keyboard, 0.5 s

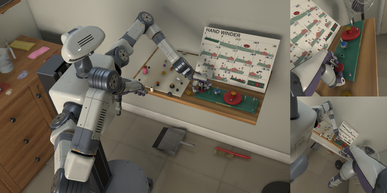R -127 728 722, -1 100 0, 53 0 85, 96, tips 15 -12 123, 21 106 124, 4 106 125, -13 107 122, -28 104 102. L 226 1177 1219, 8 99 -16, -97 4 -22, 17, tips 17 -24 107, 18 -68 108, 6 -45 62, -10 -43 56, -22 -42 51. Base. Camera 1186, -6 70 71, 100 9 0

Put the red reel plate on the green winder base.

L> z7 thumb -1 9 2 index -1 -10 2 ring 1 1 0
